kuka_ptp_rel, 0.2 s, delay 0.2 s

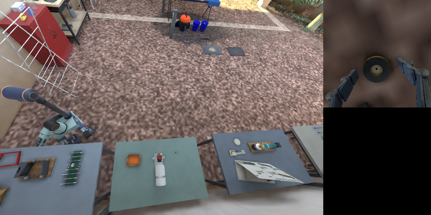R joints 69 108 -1 53 2 20 65, 201 -445 39, 0 1 -100, 71 -71 -1, 105. Torso joints 7. Base. Camera 1096 586 2117, -28 38 -88, 67 74 10

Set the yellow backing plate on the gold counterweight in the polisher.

PTP_REL {A1 0.11, A2 0.97, A3 -0.04, A4 -1.49, A5 0.04, A6 0.52, A7 -0.12}
